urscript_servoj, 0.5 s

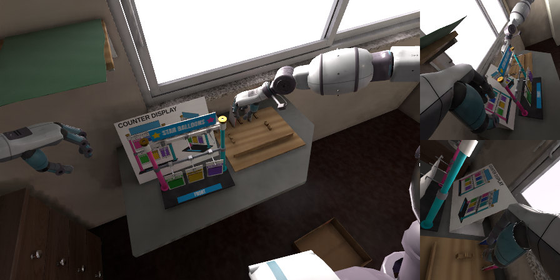R joints 130 33 -117 95 105 -23 -19, 792 28 189, 18 10 -98, 33 93 15, 3, tips 22 41 153, 24 75 155, 9 54 92. L joints 114 102 -70 102 130 -71 -48, 523 589 418, 14 -15 -98, -67 71 -20, 36, tips 22 -30 153, 34 -86 155, 9 -86 154. Torso joints 430. Base. Camera 132 279 865, 63 -9 -77, -21 -98 -5
servoj([2.2666, 0.5725, -2.0388, 1.6627, 1.8401, -0.4025, -0.3311]) # right
rq_move(249) # right
set_thumb([0.022, 0.041, 0.153]) # right
set_index([0.024, 0.075, 0.155]) # right
set_middle([0.009, 0.054, 0.092]) # right
servoj([1.9820, 1.7851, -1.2132, 1.7773, 2.2610, -1.2461, -0.8299]) # left
rq_move(177) # left
set_thumb([0.022, -0.030, 0.153]) # left
set_index([0.034, -0.086, 0.155]) # left
set_middle([0.009, -0.086, 0.154]) # left
set_torso([0.430])
set_base([0.000, 0.000, 0.0000])

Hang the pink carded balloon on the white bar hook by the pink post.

servoj([1.9924, 0.4123, -1.6767, 1.1030, 2.2291, -0.8944, -1.1411]) # right
rq_move(250) # right
servoj([1.9851, 1.7854, -1.2080, 1.7761, 2.2620, -1.2510, -0.8277]) # left
rq_move(176) # left
set_thumb([0.021, -0.030, 0.153]) # left
set_torso([0.428])
set_base([0.000, 0.000, 0.0001])
